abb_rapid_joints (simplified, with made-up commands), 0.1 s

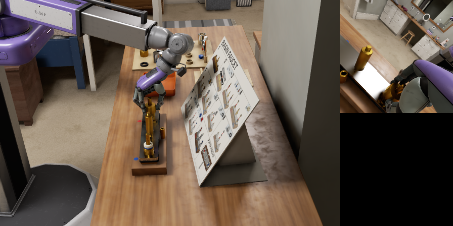R joints 18 83 216 -23 -113 143, 604 -268 81, 0 -3 -100, -96 -28 1, 30, tips 16 22 122, 24 67 123, 6 68 122, -8 28 64, -17 31 56. Torso joints 708. Camera 832 -1480 824, -11 84 -53, 99 11 -4
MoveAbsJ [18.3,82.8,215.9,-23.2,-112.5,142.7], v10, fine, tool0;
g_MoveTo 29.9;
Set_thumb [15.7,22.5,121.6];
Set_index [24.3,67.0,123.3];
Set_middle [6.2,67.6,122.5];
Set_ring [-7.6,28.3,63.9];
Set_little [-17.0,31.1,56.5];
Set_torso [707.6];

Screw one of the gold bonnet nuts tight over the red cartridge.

MoveAbsJ [18.1,82.7,214.4,-23.9,-112.0,141.4], v60, fine, tool0;
g_MoveTo 30.7;
Set_thumb [15.8,21.7,121.5];
Set_index [25.6,66.7,123.3];
Set_middle [7.2,68.6,122.5];
Set_ring [-8.6,28.3,63.9];
Set_little [-18.0,31.1,56.5];
